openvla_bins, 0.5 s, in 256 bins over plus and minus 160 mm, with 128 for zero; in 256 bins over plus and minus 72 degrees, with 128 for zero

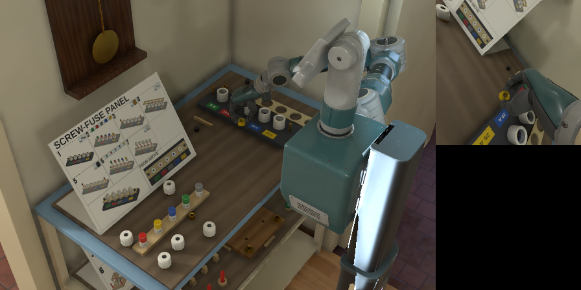R 79 -84 1908, 0 74 67, -97 -16 17, 18, tips 15 30 124, 23 64 125, 6 62 125, -10 42 56, -22 42 51. Base. Camera 1309, 0 -74 -67

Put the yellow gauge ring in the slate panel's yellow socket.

156 117 127 128 155 151 7 128 128 128 128 128 128 128 128 128 128 128 128 128 128 128 128 128 128
